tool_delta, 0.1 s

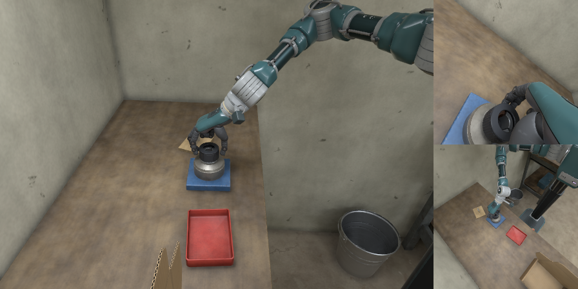R -17 532 701, 1 100 0, -99 1 15, 62, tips 15 8 124, 24 86 126, 6 86 125, -10 40 66, -21 39 60. Base. Camera 1486, 0 59 81, 100 -1 0

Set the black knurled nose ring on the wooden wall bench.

R501501501500500554499t500500500i500500500m500500500r500500500l500500500 B500500500
